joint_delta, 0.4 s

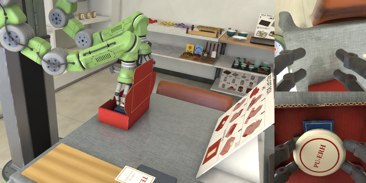R joints -28 10 35 69 117 151 53, 497 25 75, 2 -1 -100, -4 100 -1, 68, tips 19 -43 146, 18 41 146, -18 40 146, -18 -43 147. L joints 12 -34 77 76 126 142 -73, 450 272 127, 17 1 -98, 98 -11 17, 44, tips 18 30 147, 18 -30 147, -18 -30 147, -18 30 147. Torso joints 655. Base. Camera 948 -790 551, -40 81 -42, 88 47 6

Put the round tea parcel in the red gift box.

R500507434536557429558485t500518498i500474495m500475495r500528495 L500497514495491512491501t500500500i500500500m500500500r500500500 T494 B500500500
